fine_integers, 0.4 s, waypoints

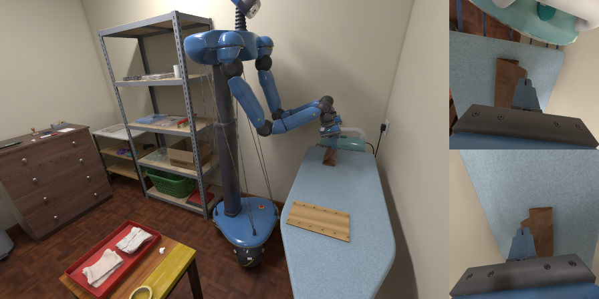R 579 -7 990, 35 1 -94, -94 -3 -35, 2. L 575 158 991, 36 0 -93, 93 2 36, 2. Base. Camera 617 -1171 1476, -50 76 -41, 85 52 -8
57870,-745,99027,-20518,19970,-3653,169,57508,15775,99100,20057,20384,3768,171,0,0,0

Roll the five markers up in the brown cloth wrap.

61074,-629,96558,-21335,20795,-2144,37,60763,15836,96620,20923,21268,2237,0,21,3,-2
